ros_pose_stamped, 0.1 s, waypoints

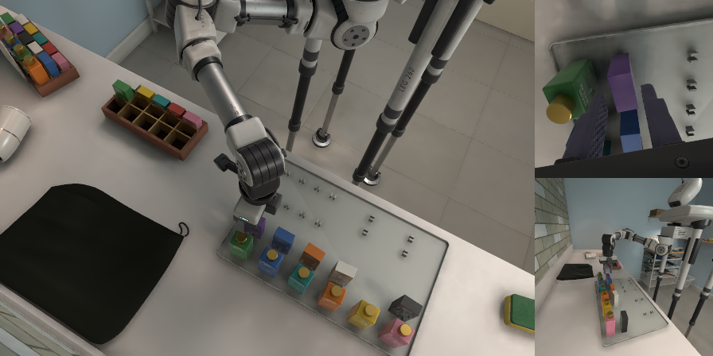R 685 131 105, 0 -1 -100, -95 -31 0, 33. Base. Camera 940 339 901, -37 -28 -89, -67 74 5
pose: {position: {x: 0.6851, y: 0.1308, z: 0.1047}, orientation: {x: 0.809, y: -0.587, z: 0.002, w: 0.005}}
gripper: {position: 0.0332}
base: {forward: 0.0000, left: 0.0000, turn_left: 0.000}

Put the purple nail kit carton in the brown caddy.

pose: {position: {x: 0.6851, y: 0.1308, z: 0.0947}, orientation: {x: 0.809, y: -0.587, z: 0.002, w: 0.004}}
base: {forward: 0.0000, left: -0.0005, turn_left: 0.000}
